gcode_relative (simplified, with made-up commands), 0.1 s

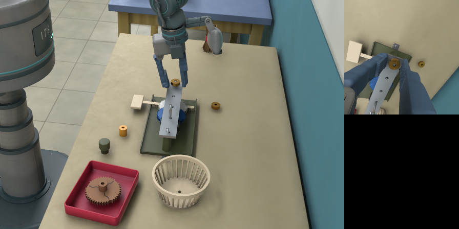R 588 -101 81, 19 3 -98, 97 16 19, 34. Camera 656 -1173 771, -7 80 -60, 99 12 5

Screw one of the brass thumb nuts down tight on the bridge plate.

G91 G1 X-1.3 Y2.1 Z-0.4 A0.2 B0.0 C9.7 S34.4
